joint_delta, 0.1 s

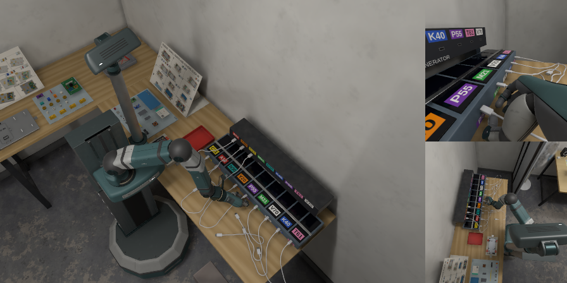R joints -45 60 111 -45 58, 451 446 27, -4 68 -73, 100 5 -1, 9, tips 18 30 106, 18 64 108, 6 43 74. Torso joints 711. Base. Camera 997 -148 1703, -46 34 -82, 63 77 -3

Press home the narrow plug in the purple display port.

R498499505491496495t500503500i501496500m500501500 B500500500
